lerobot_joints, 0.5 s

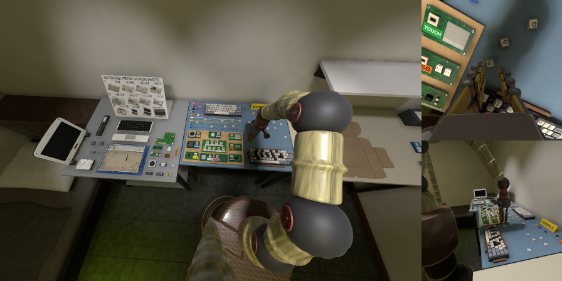R joints -18 20 40 86 0 33 -36, 561 176 58, 0 0 -100, 81 -59 0, 26. Torso joints 249. Base. Camera 34 223 919, 40 20 -89, 46 -89 0
{"j1.pos": -18.2, "j2.pos": 20.4, "j3.pos": 40.3, "j4.pos": 86.2, "j5.pos": 0.1, "j6.pos": 32.8, "j7.pos": -35.7, "grip.pos": 20, "t1.pos": 248.7, "forward.pos": 0.0, "left.pos": 0.0, "turn_left.pos": 0.0}

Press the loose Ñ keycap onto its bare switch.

{"j1.pos": -18.7, "j2.pos": 22.3, "j3.pos": 40.6, "j4.pos": 84.9, "j5.pos": 0.8, "j6.pos": 32.0, "j7.pos": -40.7, "grip.pos": 20, "t1.pos": 248.7, "forward.pos": 0.1, "left.pos": 0.0, "turn_left.pos": 0.0}
